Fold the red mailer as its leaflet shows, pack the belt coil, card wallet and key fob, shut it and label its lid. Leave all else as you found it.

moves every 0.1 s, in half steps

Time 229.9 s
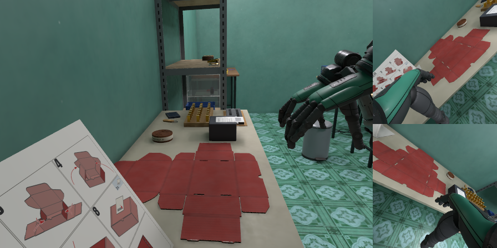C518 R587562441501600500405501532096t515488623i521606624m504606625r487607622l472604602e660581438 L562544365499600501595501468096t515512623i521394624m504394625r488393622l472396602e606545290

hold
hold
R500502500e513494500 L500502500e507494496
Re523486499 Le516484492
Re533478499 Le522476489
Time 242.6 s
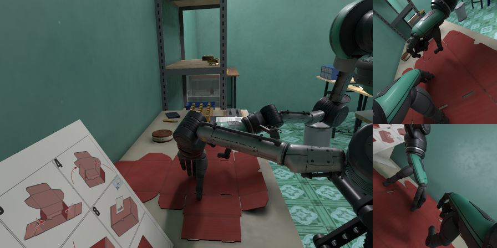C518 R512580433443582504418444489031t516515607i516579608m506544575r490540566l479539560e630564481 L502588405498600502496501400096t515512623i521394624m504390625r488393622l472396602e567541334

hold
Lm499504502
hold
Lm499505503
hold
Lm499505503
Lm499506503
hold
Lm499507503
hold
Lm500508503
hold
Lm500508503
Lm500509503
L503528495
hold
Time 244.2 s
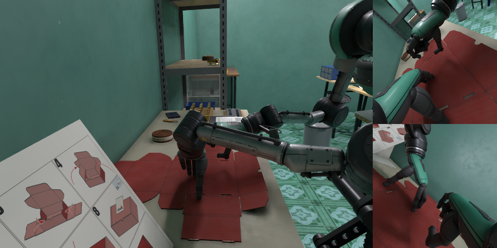C518 R512580433443582504418444490031t516515607i516579608m506544575r490540566l479539560e630564480 L502588405498600502496502400096t515512623i521394624m504392625r488393622l472396602e567541334

Lm500510503
hold
hold
Lm500510503
Lm500511503
R496504498
hold
Lm500511504
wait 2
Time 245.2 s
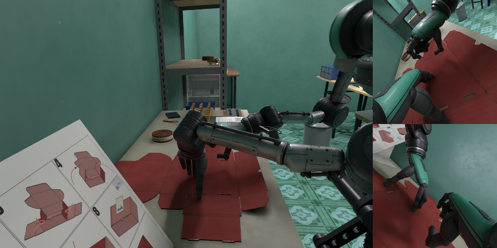C518 R512580433443582504418444490031t516515607i516579608m506544575r490540566l479539560e630564480 L502587405498600502496502400096t515512623i521394624m504392625r488393622l472396602e567541334

R529504497497500487500 Lm500512503
R560504495497500474500
R577504493496500467500e522492526
R580506494496498464500
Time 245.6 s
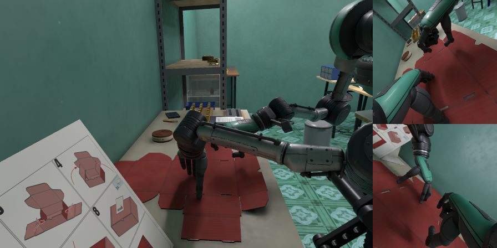C518 R526581432459591501409459491031t516515607i516579608m506544575r490540566l479539560e634563483 L502587405498600502496502400096t515512623i521394624m504393625r488393622l472396602e567541334

R582508492497498461500 Lm500512503
R582510492496500464500
R573526492498500473500 Lm500512503
R557542494499500483500
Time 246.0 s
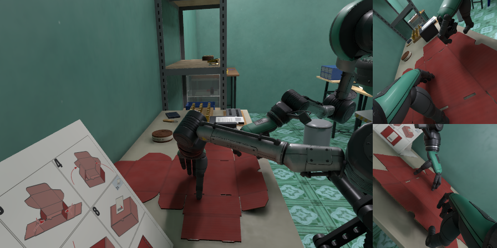C518 R544585430479598499403479491031t516515607i516579608m506544575r490540566l479539560e640562486 L502587405498600502496502400096t515512623i521394624m504393625r488393622l472396602e567541334

R524548498500500490500
R496544501
R471526503
R461506503500500503500 Lm501513503
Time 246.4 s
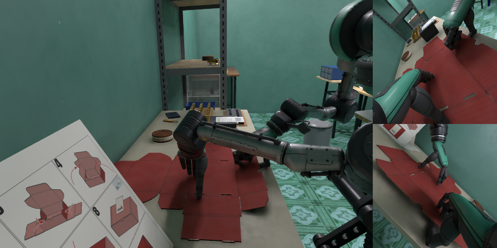C518 R543592430482598499402482491031t516515607i516579608m506544575r490540566l479539560e642562485 L502587405498600502496502400096t515512623i521394624m504393625r488393622l472396602e567541334

R467480504500500513500
R478460502502500524500
R481452502504500530500 Lm500513503
R476450502505500535500e511498507
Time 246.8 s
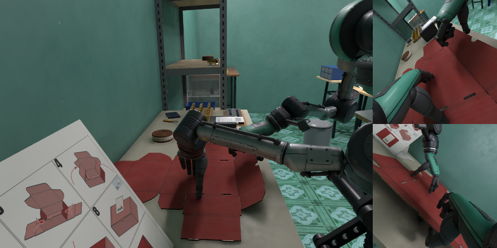C518 R537584431464593501407465491032t517514608i516579608m506544575r490540566l479539560e642562485 L502587405498600502496502400096t515512623i521394624m504393625r488393622l472396602e567541334

R466454502502500534500t499501499
R457460504503500532500t499502499
R445472506502500522500
R435484506502500512500
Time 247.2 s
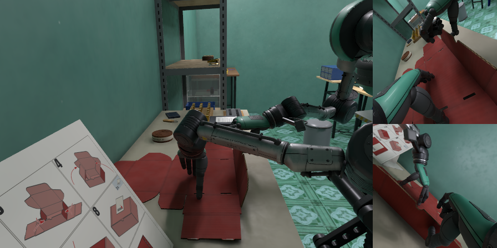C518 R528576432447585503416447489032t516514607i516579608m506544575r490540566l479539560e641562485 L502587405498600502496502400096t515512623i521394624m503393625r488393622l472396602e567541334

R431498507501500507500t498502499
R431510507t499503499
R435522506500500503500
R444530507500500503500t499502499
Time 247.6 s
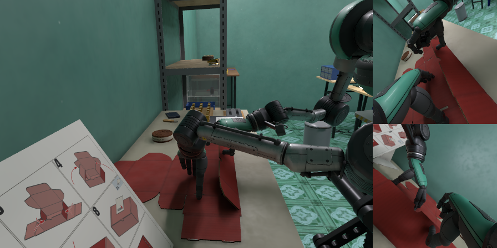C518 R515578433444583503417445489030t516516607i516579608m506544575r490540566l479539560e632563483 L502587405498600502496502400096t515512623i521394624m504393625r488393622l472396602e567541334

R465522505
Lm501513503
R484512503
hold
